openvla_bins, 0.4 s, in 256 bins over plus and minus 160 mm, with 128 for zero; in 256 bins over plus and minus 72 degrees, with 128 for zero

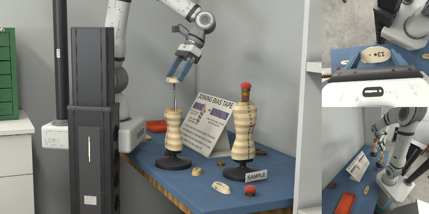R 52 -111 1654, -49 87 -5, -36 -16 92, 89. Base. Camera 495, 1 -99 -17

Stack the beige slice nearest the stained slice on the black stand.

126 135 129 128 128 128 184 128 128 128
